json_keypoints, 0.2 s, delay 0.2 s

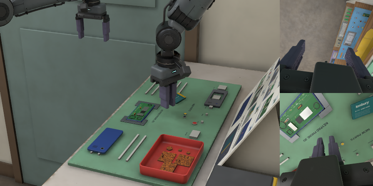R 177 -373 52, 0 0 -100, 88 -48 0, 14. L 463 16 126, 0 0 -100, 0 -100 0, 94. Base. Camera -965 -754 661, 83 34 -43, 37 -93 -2
{"right": {"points": [176.9, -372.4, 172.2, 162.4, -364.5, 52.2, 192.4, -380.7, 52.3]}, "left": {"points": [463.0, 16.5, 246.4, 463.0, -40.6, 126.4, 463.0, 73.4, 126.4]}, "base": [0.0, 0.0, 0.000]}

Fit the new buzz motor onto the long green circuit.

{"right": {"points": [203.9, -415.7, 172.1, 191.7, -403.2, 52.2, 215.7, -427.5, 52.1]}, "left": {"points": [463.0, 16.7, 246.4, 463.0, -40.3, 126.4, 463.0, 73.7, 126.4]}, "base": [-0.1, -0.1, 0.000]}
